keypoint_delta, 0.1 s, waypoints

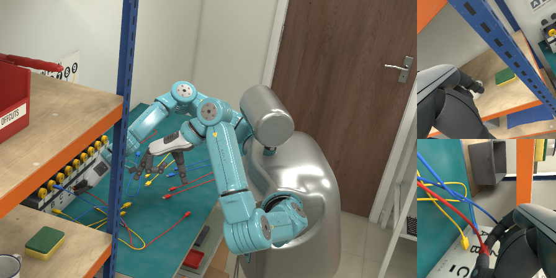R -284 1048 1557, -64 75 18, -26 1 -96, 4, tips 18 33 107, 18 60 108, 7 45 62. L -14 728 1176, 0 100 0, 100 0 9, 72, tips 15 12 123, 16 -105 124, 6 -44 74. Base. Camera 1938, 7 46 89, 99 -14 0

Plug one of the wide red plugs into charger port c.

R488515504499501496501500504t502518489i504482488m500500500 L500500500505500500496500500t500500500i500500500m500500500 B500500500
